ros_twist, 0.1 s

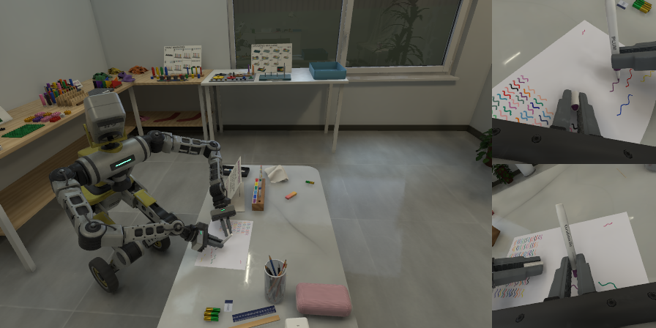R 573 84 42, 57 59 -58, 62 -77 -17, 10. L 544 173 16, 62 -41 -67, -55 -83 0, 10. Base. Camera 1213 -546 919, -53 69 -49, 80 59 -4

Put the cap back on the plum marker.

right_twist: {linear: {x: 0.033, y: -0.015, z: 0.000}, angular: {x: 0.00, y: 0.00, z: 0.00}}
right_gripper: {position: 0.000}
left_twist: {linear: {x: 0.000, y: 0.000, z: 0.000}, angular: {x: 0.00, y: 0.00, z: 0.00}}
left_gripper: {position: 0.000}
cmd_vel: {linear: {x: 0.000, y: 0.000}, angular: {z: 0.00}}
